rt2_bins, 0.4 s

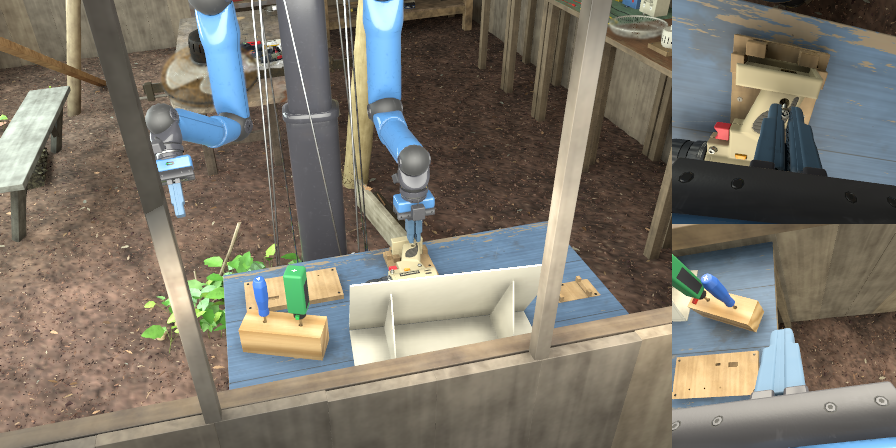R 483 -303 1115, 68 15 -72, 21 -98 0, 0. L 377 248 914, 0 0 -100, -15 99 0, 8. Base. Camera 1677 48 1854, -83 0 -56, 5 100 -7

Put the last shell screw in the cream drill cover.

0 128 128 128 128 128 128 255 128 128 122 128 128 128 255 128 128 128
